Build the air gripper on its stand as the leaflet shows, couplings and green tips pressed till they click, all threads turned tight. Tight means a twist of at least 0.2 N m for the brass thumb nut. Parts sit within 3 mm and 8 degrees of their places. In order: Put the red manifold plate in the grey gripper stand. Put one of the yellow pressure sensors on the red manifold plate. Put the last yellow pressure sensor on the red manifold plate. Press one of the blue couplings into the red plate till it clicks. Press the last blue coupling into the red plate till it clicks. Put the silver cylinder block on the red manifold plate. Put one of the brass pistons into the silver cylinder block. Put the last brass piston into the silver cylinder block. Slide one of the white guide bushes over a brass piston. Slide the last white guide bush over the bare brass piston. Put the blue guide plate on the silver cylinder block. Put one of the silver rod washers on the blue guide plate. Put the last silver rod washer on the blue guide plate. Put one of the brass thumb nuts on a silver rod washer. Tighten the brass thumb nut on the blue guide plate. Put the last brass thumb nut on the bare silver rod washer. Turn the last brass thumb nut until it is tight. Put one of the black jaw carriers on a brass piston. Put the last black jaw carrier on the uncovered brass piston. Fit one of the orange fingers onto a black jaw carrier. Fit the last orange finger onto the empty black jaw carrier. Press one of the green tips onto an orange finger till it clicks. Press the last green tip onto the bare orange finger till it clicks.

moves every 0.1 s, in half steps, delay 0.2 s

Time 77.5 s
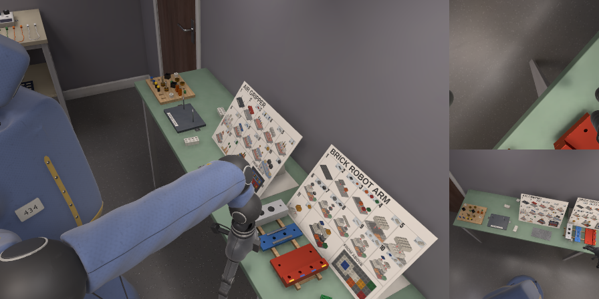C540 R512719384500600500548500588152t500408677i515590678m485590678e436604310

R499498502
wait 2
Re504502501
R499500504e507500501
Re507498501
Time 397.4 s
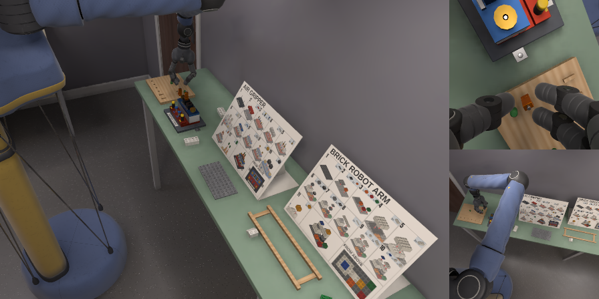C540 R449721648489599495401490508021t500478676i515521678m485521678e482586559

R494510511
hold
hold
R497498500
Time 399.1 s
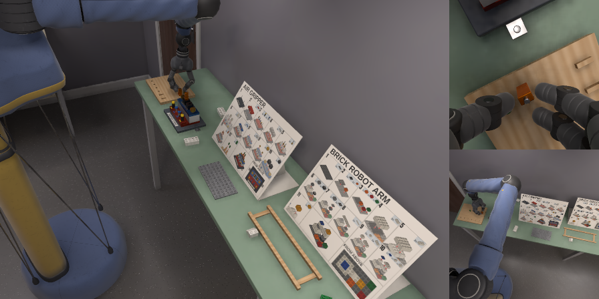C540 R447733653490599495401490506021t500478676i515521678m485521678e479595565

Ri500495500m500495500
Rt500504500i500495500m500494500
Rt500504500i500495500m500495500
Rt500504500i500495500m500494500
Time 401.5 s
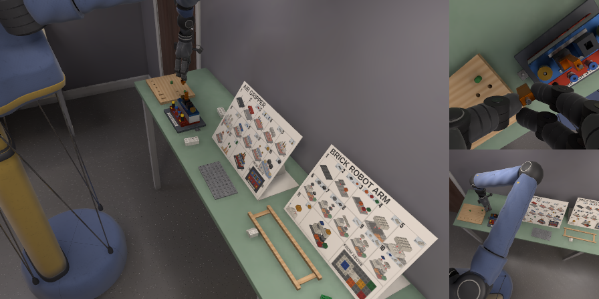C540 R455699625491600503490502401000t500487676i515516679m485502675e487557533

R518478432509414495500e502464430
R518490432509416495500e503478428
R516504434509416495500e503488431
R514520443509416495500e504504447
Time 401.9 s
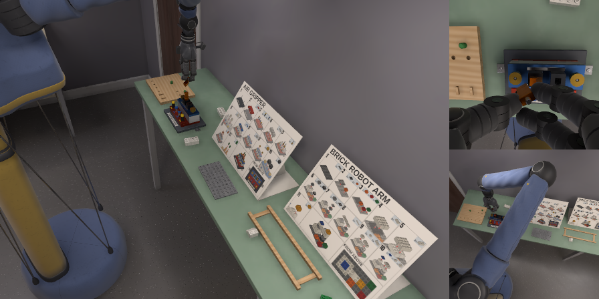C540 R460695610492599506552510415000t500487676i515516679m485502675e487549517

R512534456509416495500
R505544471509420492500e515558456
R501544486509430492500e519596446
R500536490507448495500e515588456
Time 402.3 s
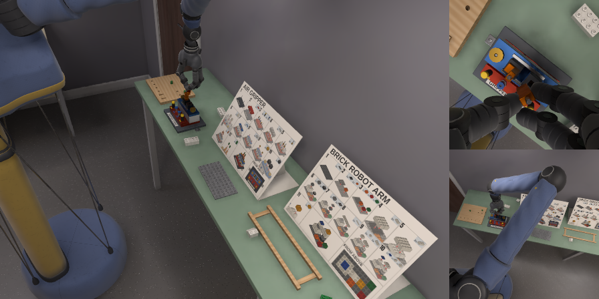C540 R463702601492599509592511463000t500487676i515516679m485502675e489554507

R499524494505468497500e506548479
R497510500502484497500e502518494
Re501508496
R496496502
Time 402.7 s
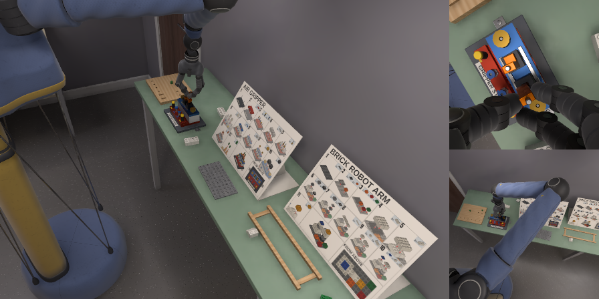C540 R463709599492599510599509491000t500487676i515516679m485502675e491566501

hold
hold
R496500502501504498500
R495502503502508497500i500485494e502522491
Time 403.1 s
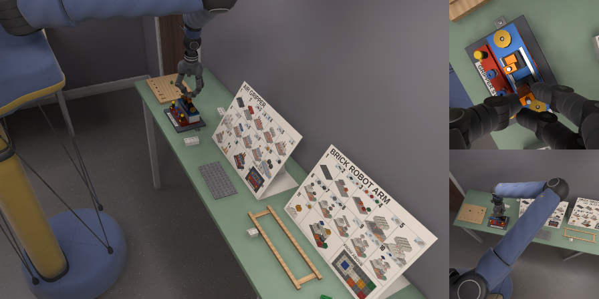C540 R463709599492599510599509491000t500487676i515516679m485502675e491566501

R495502503e503530487
R496502502e502528491
R497500500e501516496
R497500500e500510500
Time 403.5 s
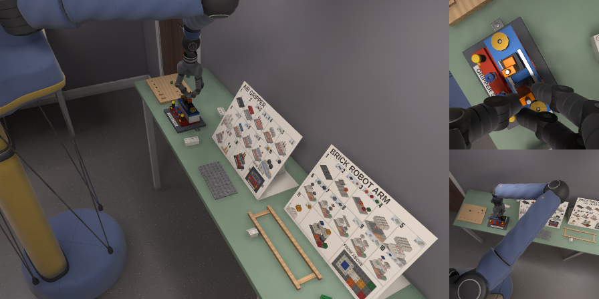C540 R463710600494599511599508488000t500487676i515516679m485502675e491570500

R497500500e500510497
R497502500
R498500499
R501498498500500497500
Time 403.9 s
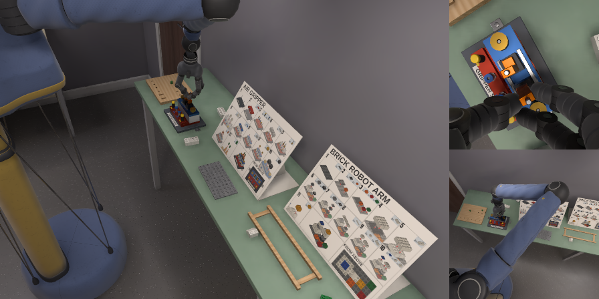C540 R463711600494599511599508488000t500487676i515516679m485502675e491571500

R497500500498500493500
R492502504494500488500
R486502504494500482500
R483504505493500479500
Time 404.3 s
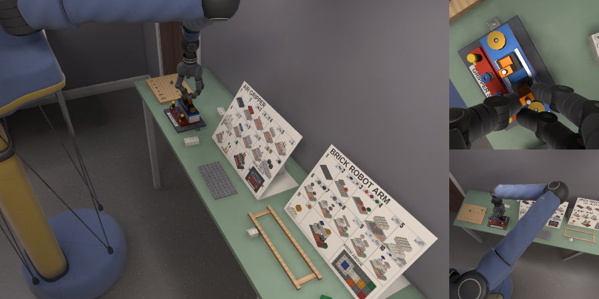C540 R463712600498600509599503488000t500487676i515516679m485502675e491571503

R485506503495494481500
R489506501496490486500
R493502499498492493500t500509497i500484494m500499500
R496500499
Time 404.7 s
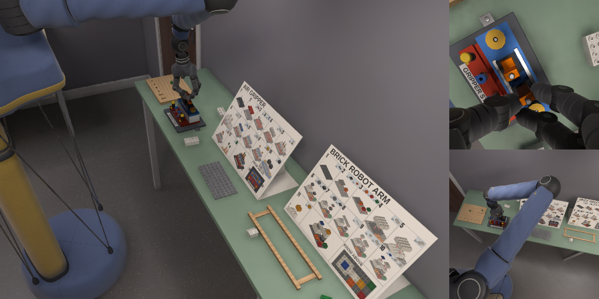C540 R461713601511599506599490492000t500487676i515516679m485502675e491570513

R498498499498500499500
hold
hold
Rt500507497i500489496
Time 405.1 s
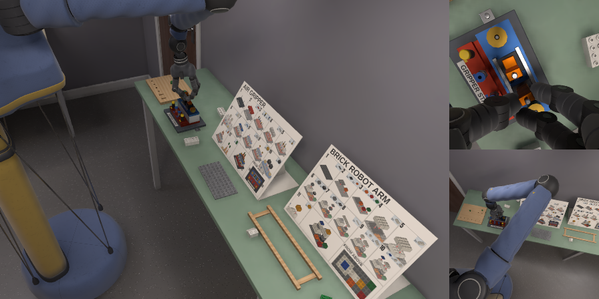C540 R461714600512599505599488493000t500486676i515516679m485502675e491570515

Rt500502499i500496499
Rt500499500i500501500m500501500
Rt500498500i500502500m500503500
Rt500497500i500503499m500504500
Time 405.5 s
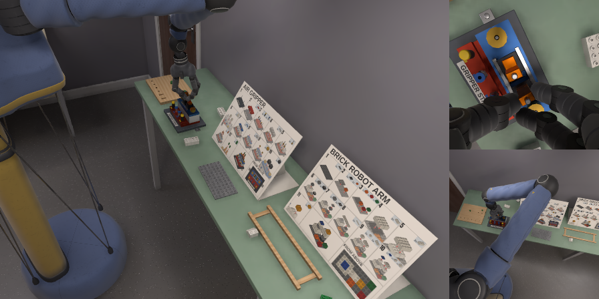C540 R461713601512599505599488493002t500485676i515517679m485502675e491570515

Rt500496500i500504500m500505501
Rt500493500i500505499m500513502
Rt500496500i500502500m500513503
Ri500499499m500511502
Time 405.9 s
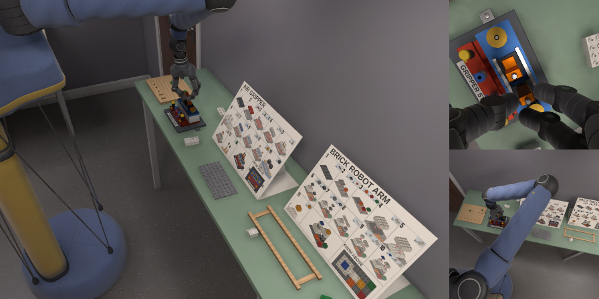C540 R461714601512599505599488493011t500481676i515521679m485507675e491570515

Ri500498500m500507501
R496494499m500504501
R496476499
R496454505
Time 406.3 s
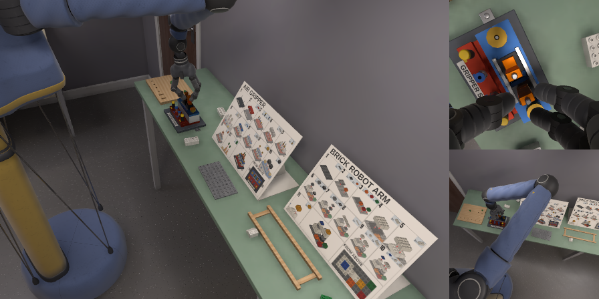C540 R461713600512599505599488493019t500478676i515520678m485519677e491570515

R494446521e496468505
R489452540499500502500e494468531
R485480574498500503500
R481512602496502505500
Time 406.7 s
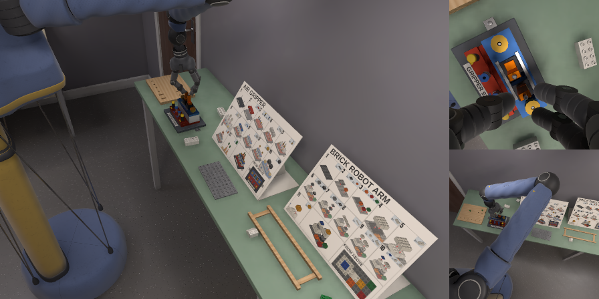C540 R460704605511599505599489493019t500478676i515520678m485520678e490563517

R479538614496502505500
R481550612496500505500
R480558606498500503500
R481560599499500504500e473550599
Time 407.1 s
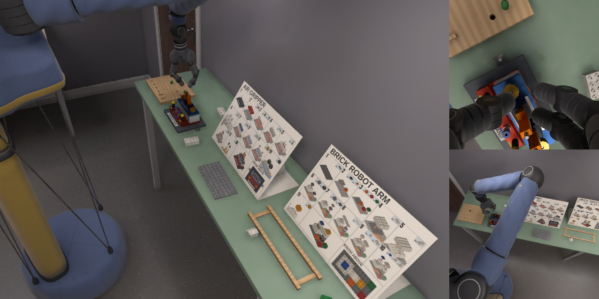C540 R457711628507600501599493493019t500478676i515520678m485520678e487569542

R481564595499500504500e470552593
R482564588500500503500
R487556566500500503500
R492544539
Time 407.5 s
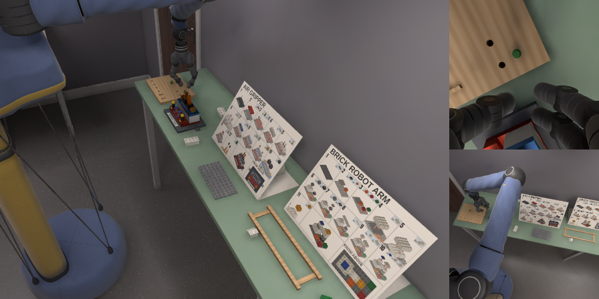C540 R453725649504600499600496492019t500478676i515520678m485520678e479580564

R498524516
R498504503
hold
hold
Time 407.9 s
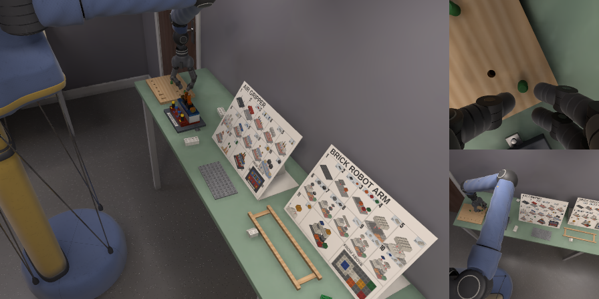C540 R452732655503600499600497492019t500478676i515520678m485520678e477585569

R496506502500500500500
R496514502
R497516500
R497512500
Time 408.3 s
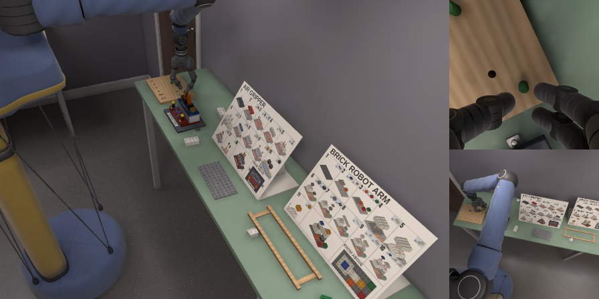C540 R452733655503600499600497492019t500478676i515520678m485520678e477587570

R498518499
R498522499
R498514499
R496504499
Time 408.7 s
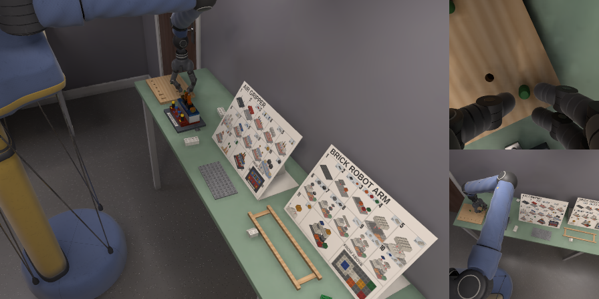C540 R452738655503600499600497493019t500478676i515520678m485520678e476590570

hold
hold
Rt500503500i500496500m500496500
Rt500504500i500495500m500495500
Rt500504500i500495500m500495500
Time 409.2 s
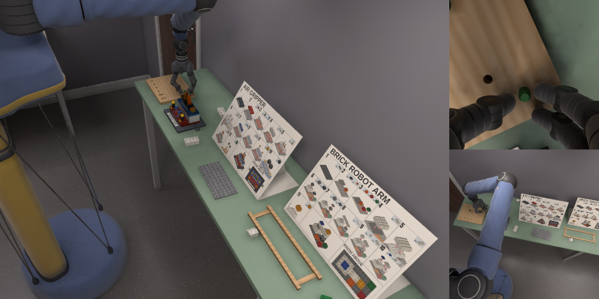C540 R452739655503600500600497492018t500479676i515520678m485520678e476590570

Rt500504500i500495500m500495500
Rt500504500i500495500m500495500
Rt500504500i500495500m500495500
Rt500499500i500500499m500495500
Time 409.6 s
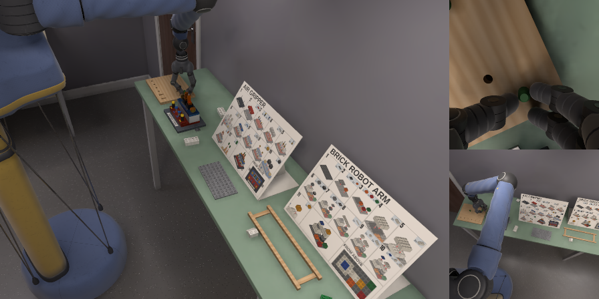C540 R452739655503600500600497492009t500483676i515515678m485514678e476590570

Ri500500499m500495500
Rt500504498i500495498m500498499
Rt500508498i500492498m500497498
R497494500t500511496i500490497m500496497
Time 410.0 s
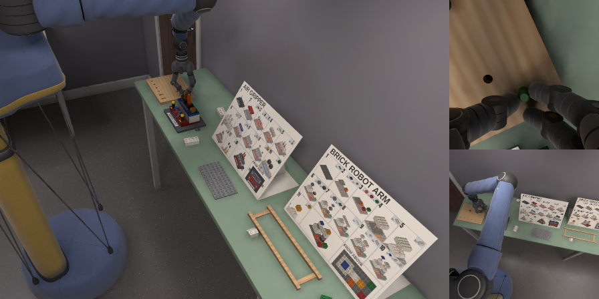C540 R452739655503600500600497492006t500483676i515515678m485508678e476590570

R497478498
R499460492t500508497i500489496m500497499
R502444468
R506432444501500498500
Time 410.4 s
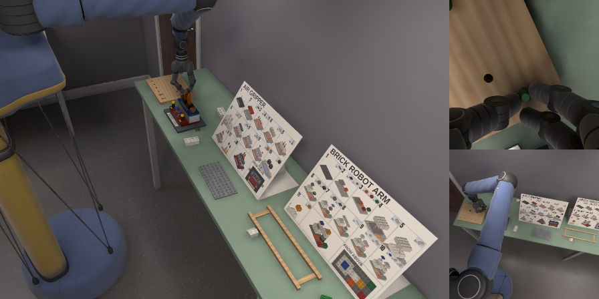C540 R452736654503600500600497492000t500487676i515514679m485505676e477587569

R511422422501502496500
R512420410502502494500
R513424406501502496500
R514428404500502497500e524446402
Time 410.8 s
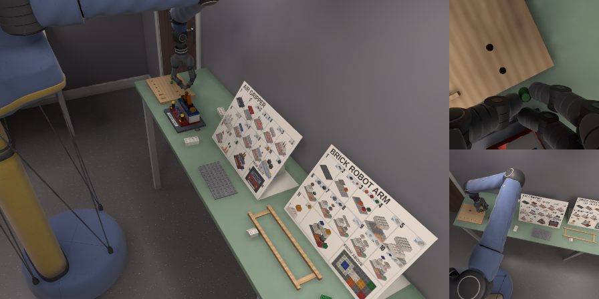C540 R454721641506600501600495492000t500487676i515514679m485504675e484575552

R515432400500502497500
R513440399501502496500
R513454399501502496500
R513472406500502497500
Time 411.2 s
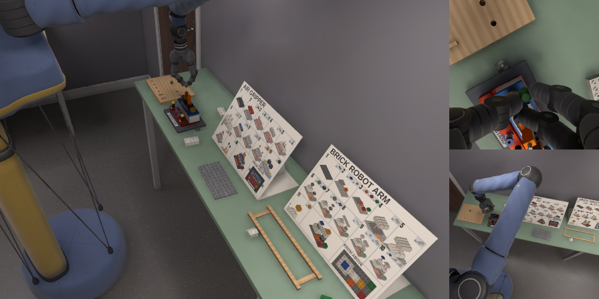C540 R458706619509600503599492490000t500487676i515514679m485504675e489565528

R508500435500502497500
R503522464e504512472
R498522486
R498506499498500499500
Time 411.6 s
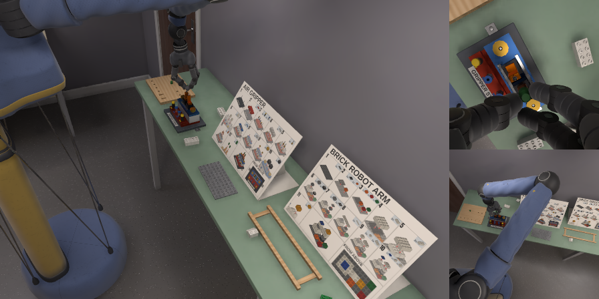C540 R460703602511599505599490489000t500487676i515514679m485504675e490564513

hold
hold
hold
hold
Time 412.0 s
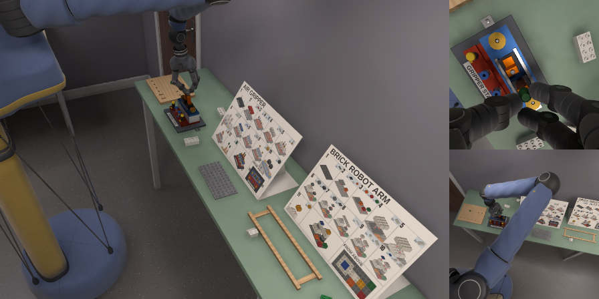C540 R461705601511599504599489489000t500487676i515514679m485504675e490564514

R498498499502500501500
R501500498502500504500
hold
R497502500i500488495
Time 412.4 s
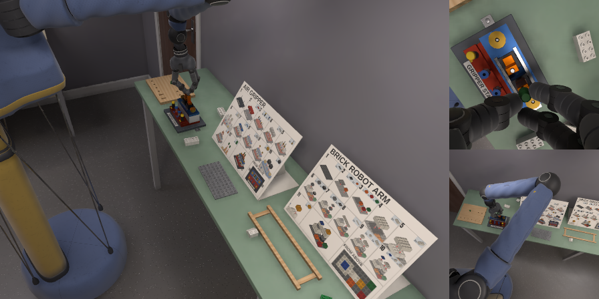C540 R461705600511599504599490488000t500487676i515514679m485504675e490565512

R496508499
R496512499
R497508500
hold
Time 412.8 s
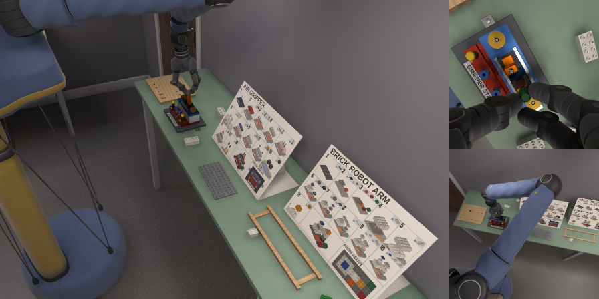C540 R461707600510599505599491489000t500487676i515514679m485504675e491566512

hold
hold
Rt500513494i500482492m500495497
R497498500t500522489i500475489m500488494
R497504500t500524487i500474487m500487493
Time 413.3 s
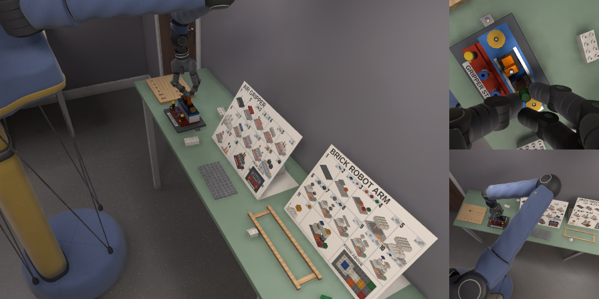C540 R461708600510599505599491489000t500487676i515514679m485504675e491567512

R497508500i500473487
R497510500t500523488i500472487m500490495
R497514500
Rt500522489
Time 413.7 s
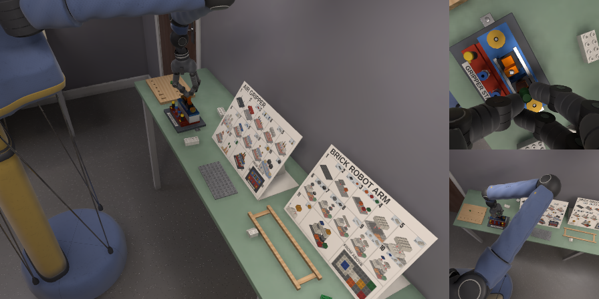C540 R461709600510599505599491489000t500489675i515514679m485499673e491568512

R498508499500498500500
R500502497500496500500
R498494496499492502500
R497488498499490502500
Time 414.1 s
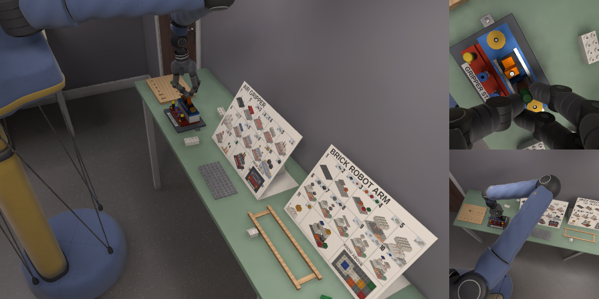C540 R461709600510599506599491490000t500489675i515514679m485499673e491568511

R497482500500490500500
Ri500471486
hold
hold
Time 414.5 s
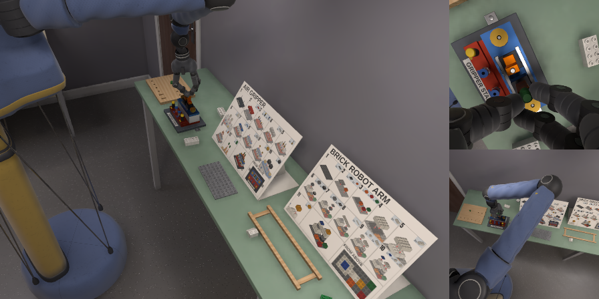C540 R462707600509599506600491496000t500489675i515515679m485499673e491567510

hold
R497504500
R497512500
hold
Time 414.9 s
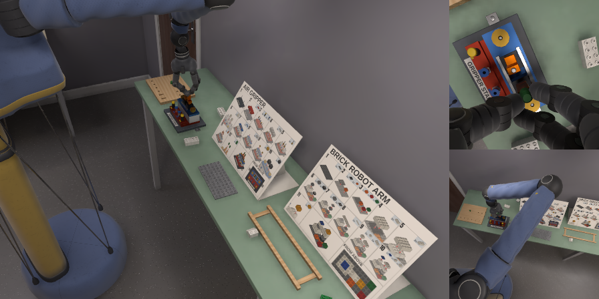C540 R461707600509599506600491496000t500489675i515515679m485499673e491567510

R497500500
hold
hold
hold
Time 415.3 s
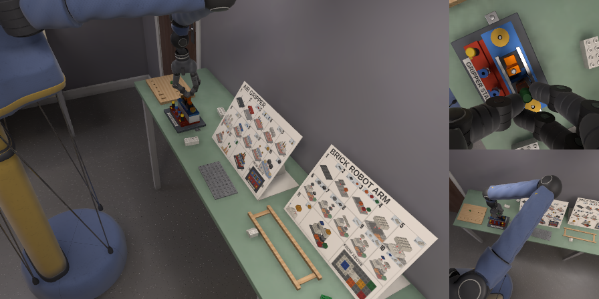C540 R461709600509599506600491496000t500489675i515514679m485499673e491568510

Rt500514494i500480491m500494497
Rt500503498i500495498m500498499
Rt500499500i500501500m500501500
Rt500498500i500502500m500503500
Rt500497500i500503500m500504500
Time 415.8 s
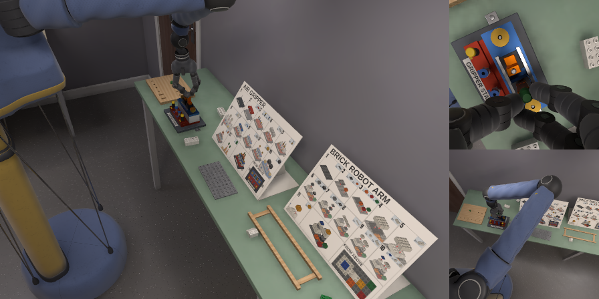C540 R461709600509599506600491496000t500487675i515516679m485499674e491568510

Rt500495500i500505500m500508501
Rt500491501i500505499m500514503
Rt500493501i500503499m500515504
Rt500497501i500500499m500512503
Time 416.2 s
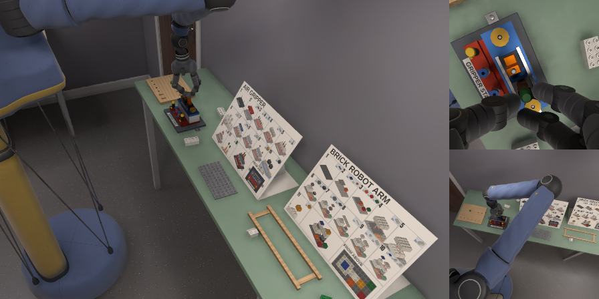C540 R461709600509599506600491496009t500482676i515520679m485507674e491568510

Rm500507502
R496490499m500504501
R496472499
R496458505500502500500
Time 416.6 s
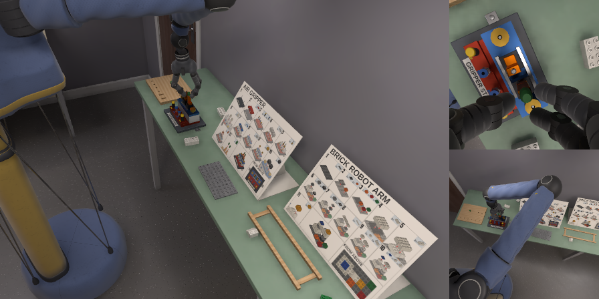C540 R461708600509599506600491496018t500479676i515521678m485519678e491568510

R490460515502514501500t500499500e495478509
R484474533500530503500
R480490555502552504500
R472502572505570507500
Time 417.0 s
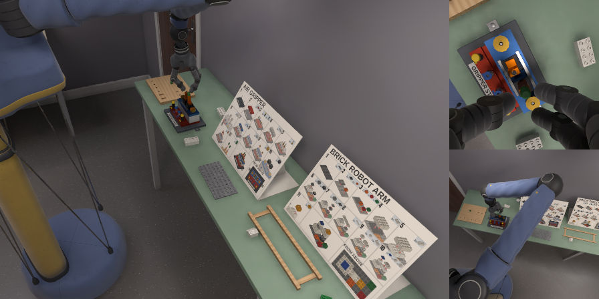C540 R460701604509599506599492485019t500479676i515520678m485519678e490563513

R471510579505580507500
R469516582504588508500e494530579
R467518581504588508500
R467520581505588507500
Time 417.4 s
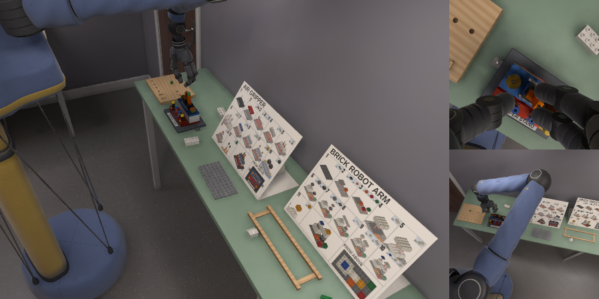C540 R454704621506600504573498431019t500478677i515520678m485520678e489568530

R467524581503588505500
R470526581503588505500e483546573
R470526581503588505500
R470528581502590504500
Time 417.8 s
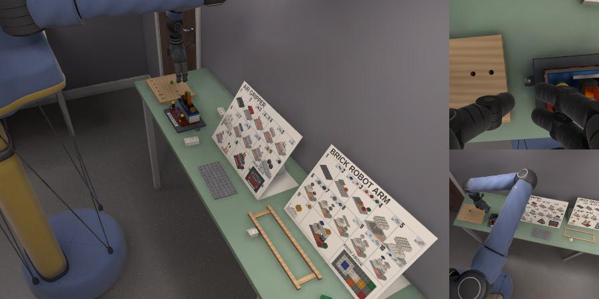C540 R448709639503600502514502401020t500478677i515520678m485520678e485578548

R470530581502590504500
R470530581502590504500
R471530576500588503500e468554566
R468534579500588503500e463554570
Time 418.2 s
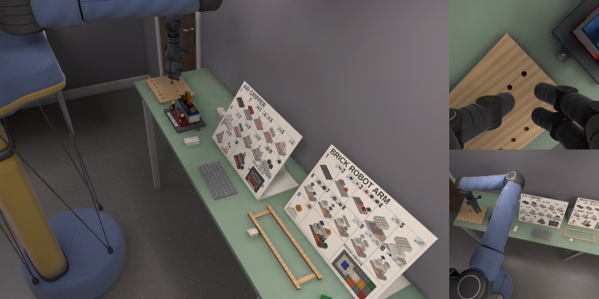C540 R442716656501600501448501415020t500478677i515520678m485520678e480590563

R469536578500588503500
R472534575500586503500
R474536566499584502500e458550556
R478534554499572502500e461520556
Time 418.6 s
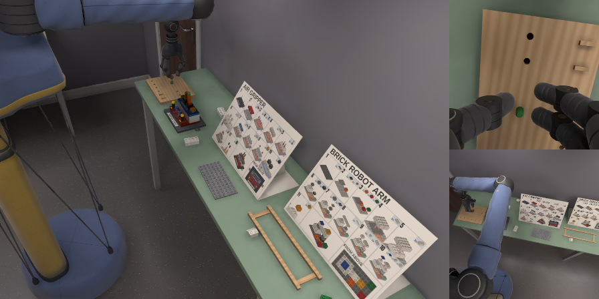C540 R436724674498600500406498466020t500478677i515520678m485520678e471602578

R483528538499550502500e471512541
R490520523500532500500
R495508509
hold
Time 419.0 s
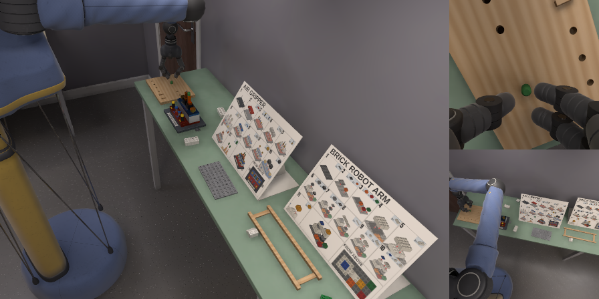C540 R433731683497600499400497507020t500478677i515520678m485520678e465606587

hold
hold
R494506501
R493514502
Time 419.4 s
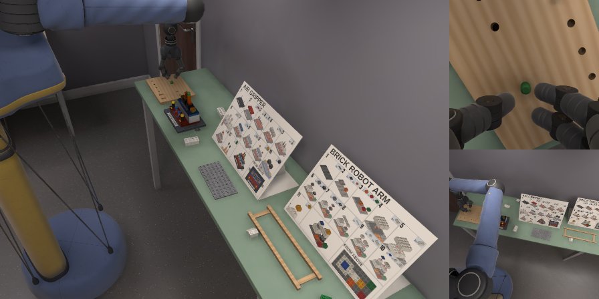C540 R433732683497600500400497508020t500478677i515520678m485520678e464607587

R493514502
R496512502
R497518500
R497524498503500500500
